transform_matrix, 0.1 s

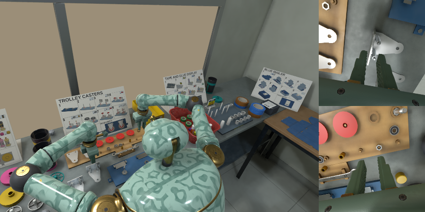R 587 -161 106, 1 1 -100, -2 -100 -1, 22. L 501 180 92, -1 1 -100, -100 2 1, 18. Base. Camera -184 315 926, 64 -50 -58, -55 -83 10
right matrix: 1.000 -0.018 0.006 0.587 -0.018 -1.000 0.007 -0.161 0.006 -0.007 -1.000 0.106; gripper: 0.022
left matrix: -0.024 -1.000 -0.008 0.501 -1.000 0.024 0.007 0.180 -0.007 0.008 -1.000 0.092; gripper: 0.018
base: 0.000 0.000 0.000

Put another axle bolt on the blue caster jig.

right matrix: 1.000 -0.018 0.007 0.621 -0.018 -1.000 0.001 -0.196 0.007 -0.001 -1.000 0.104
left matrix: -0.022 -1.000 -0.009 0.501 -1.000 0.022 0.007 0.181 -0.007 0.009 -1.000 0.092
